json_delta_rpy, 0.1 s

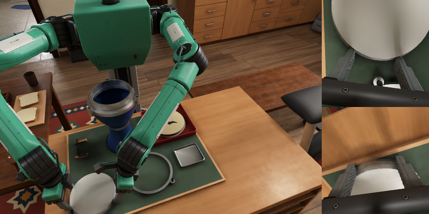R 701 -246 34, 1 9 -100, -100 7 0, 67. L 711 -84 29, -2 -39 -92, -100 6 0, 67. Base. Camera 1113 7 753, -72 14 -68, 23 97 -4

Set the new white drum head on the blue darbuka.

{"right": {"position": {"x": 0.2, "y": -0.3, "z": 1.2}}, "left": {"position": {"x": 0.4, "y": -0.1, "z": 1.0}}}
